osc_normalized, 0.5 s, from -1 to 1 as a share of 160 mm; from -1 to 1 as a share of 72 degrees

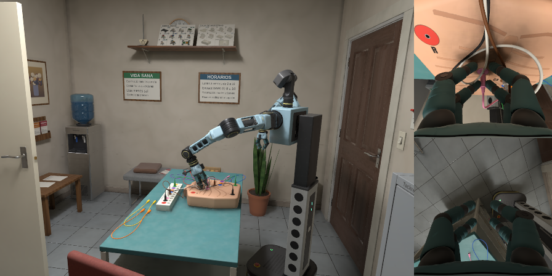R 372 -321 191, -2 -10 -99, -100 0 2, 24, tips 18 -20 131, 19 20 131, -19 20 131, -19 -20 131. L 343 503 103, -37 -25 -89, 57 -83 0, 17, tips 19 17 131, 19 -17 131, -19 -11 131, -19 12 131. Base. Camera -616 1716 693, 60 -77 -19, -79 -62 2

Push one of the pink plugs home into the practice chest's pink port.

[0.000, -0.002, 0.000, 0.000, 0.000, 0.000, 0.58, 0.000, 0.000, 0.000, 0.000, 0.000, 0.000, 0.000, 0.000, 0.000, 0.000, 0.000, 0.000, -0.005, -0.001, -0.027, 0.006, 0.002, 0.000, 0.69, 0.000, 0.000, 0.000, 0.000, 0.000, 0.000, 0.000, 0.000, 0.000, 0.000, 0.000, 0.000, 0.000, 0.000, 0.000]
